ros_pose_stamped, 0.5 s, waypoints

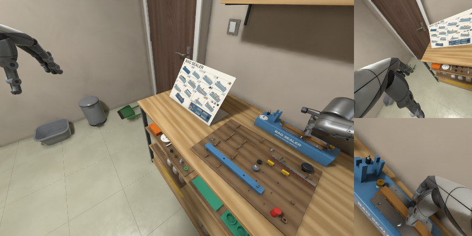R 662 -613 74, 1 -3 -100, 78 -63 2, 12, tips 17 31 122, 18 71 124, 7 47 77, -11 44 68. L 472 399 415, 0 0 -100, -100 0 0, 104, tips 9 10 133, 25 -112 135, 6 -113 135, -11 -113 131. Base. Camera 138 4 575, 76 5 -65, 6 -100 0
right_pose: {position: {x: 0.6618, y: -0.6134, z: 0.0744}, orientation: {x: 0.902, y: 0.432, z: -0.003, w: 0.013}}
right_gripper: {position: 0.0117}
right_thumb: {thumb_x: 0.0166, thumb_y: 0.0313, thumb_z: 0.1216}
right_index: {index_x: 0.0179, index_y: 0.0712, index_z: 0.1238}
right_middle: {middle_x: 0.0070, middle_y: 0.0472, middle_z: 0.0769}
right_ring: {ring_x: -0.0107, ring_y: 0.0440, ring_z: 0.0685}
left_pose: {position: {x: 0.4719, y: 0.3986, z: 0.4147}, orientation: {x: 0.707, y: -0.707, z: 0.000, w: 0.001}}
left_gripper: {position: 0.1037}
left_thumb: {thumb_x: 0.0088, thumb_y: 0.0100, thumb_z: 0.1331}
left_index: {index_x: 0.0249, index_y: -0.1124, index_z: 0.1349}
left_middle: {middle_x: 0.0065, middle_y: -0.1126, middle_z: 0.1353}
left_ring: {ring_x: -0.0113, ring_y: -0.1133, ring_z: 0.1313}
base: {forward: 0.0000, left: 0.0000, turn_left: 0.000}

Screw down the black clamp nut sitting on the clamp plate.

right_pose: {position: {x: 0.6627, y: -0.6157, z: 0.0748}, orientation: {x: 0.664, y: 0.748, z: 0.010, w: 0.010}}
right_gripper: {position: 0.0130}
right_thumb: {thumb_x: 0.0166, thumb_y: 0.0304, thumb_z: 0.1223}
right_index: {index_x: 0.0178, index_y: 0.0708, index_z: 0.1238}
right_middle: {middle_x: 0.0070, middle_y: 0.0472, middle_z: 0.0799}
right_ring: {ring_x: -0.0107, ring_y: 0.0435, ring_z: 0.0709}
left_pose: {position: {x: 0.4723, y: 0.3985, z: 0.4139}, orientation: {x: 0.707, y: -0.707, z: 0.000, w: 0.001}}
base: {forward: -0.0001, left: 0.0000, turn_left: 0.000}
